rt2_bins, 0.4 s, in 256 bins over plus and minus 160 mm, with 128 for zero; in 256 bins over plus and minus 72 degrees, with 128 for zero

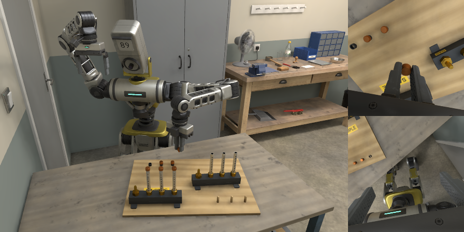R 324 -108 473, 0 0 -100, 0 -100 0, 110. L 380 271 159, 0 -1 -100, 50 87 -1, 16. Base. Camera 1322 394 770, -89 -14 -43, -15 99 -1

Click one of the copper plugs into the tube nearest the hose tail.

0 128 128 128 128 128 128 0 148 192 154 128 128 128 255 128 128 128
